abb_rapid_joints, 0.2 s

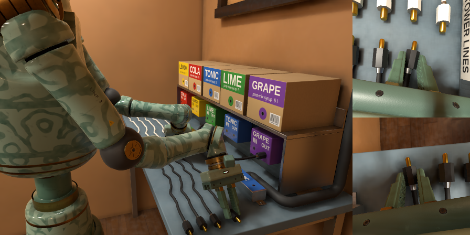R joints 27 2 -27 65 20 -117 145, 465 -242 817, 7 -54 -84, -99 -14 1, 20. L joints 27 6 -32 67 26 -117 147, 466 256 817, 7 53 -84, 99 -14 0, 20. Torso joints 439. Base. Camera 150 -733 1253, 29 91 -28, 95 -31 -1
T_ROB_R: MoveAbsJ [26.6,2.0,-27.4,65.1,20.1,-116.8,144.8], vmax, fine, tool0;
T_ROB_R: g_MoveTo 19.7;
T_ROB_L: MoveAbsJ [27.3,6.3,-31.5,66.7,26.0,-117.2,146.9], vmax, fine, tool0;
T_ROB_L: g_MoveTo 19.8;
Set_torso [438.9];
Set_base [0.0,0.0,0.0];

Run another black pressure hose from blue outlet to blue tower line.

T_ROB_R: MoveAbsJ [24.0,2.2,-25.1,72.2,21.7,-120.7,144.2], vmax, fine, tool0;
T_ROB_R: g_MoveTo 0.0;
T_ROB_L: MoveAbsJ [25.8,8.1,-32.1,73.5,28.6,-120.6,146.4], vmax, fine, tool0;
T_ROB_L: g_MoveTo 0.0;
Set_base [0.2,0.0,0.0];
